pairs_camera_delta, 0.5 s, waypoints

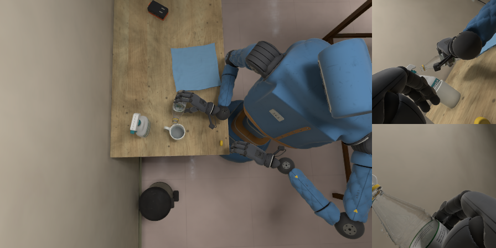R -34 -95 1104, -91 8 41, -36 -66 -66, 47, tips 17 14 124, 26 77 125, 6 77 125, -15 77 121. L 255 127 1075, -59 10 80, 69 58 43, 49, tips 17 -14 124, 27 -80 125, 6 -80 125, -16 -80 121. Camera 1206, 1 -15 -99

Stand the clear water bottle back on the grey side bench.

R: position x=-78 y=-32 z=-81 rotation rx=-14.5 ry=-3.3 rz=+0.8 grip=-15 thumb thumb_x=+2 thumb_y=+26 thumb_z=-5 index index_x=-1 index_y=-14 index_z=-2 middle middle_x=+0 middle_y=-8 middle_z=-2 ring ring_x=+0 ring_y=-3 ring_z=+0 | L: position x=+0 y=+0 z=+0 grip=+1 thumb thumb_x=+0 thumb_y=+0 thumb_z=+0 index index_x=+0 index_y=+0 index_z=+0 ring ring_x=+0 ring_y=+0 ring_z=+0
